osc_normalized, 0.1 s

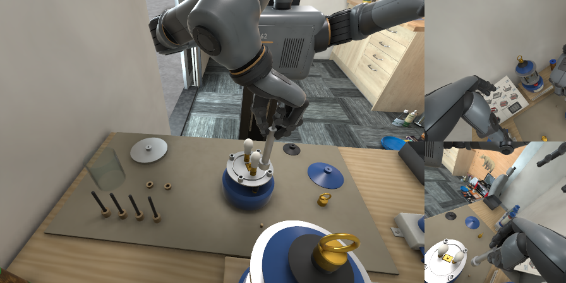R 618 -88 305, 1 0 -100, -16 99 0, 7, tips 17 34 123, 24 58 124, 6 57 124, -14 43 56. L 611 120 500, -1 0 -100, -100 0 1, 96, tips 17 13 122, 29 -106 123, 6 -107 125, -18 -107 121. Base. Camera 952 -176 562, -75 -7 -66, -8 100 -2

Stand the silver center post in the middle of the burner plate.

[-0.054, -0.015, 0.027, 0.006, 0.005, 0.115, 1.00, 0.000, 0.000, 0.000, 0.000, 0.000, 0.000, 0.000, 0.000, 0.000, 0.000, 0.000, 0.000, 0.000, 0.000, 0.000, 0.000, 0.000, 0.000, -1.00, 0.000, 0.000, 0.000, 0.000, 0.000, 0.000, 0.000, 0.000, 0.000, 0.000, 0.000, 0.000, 0.000, 0.000, 0.000]
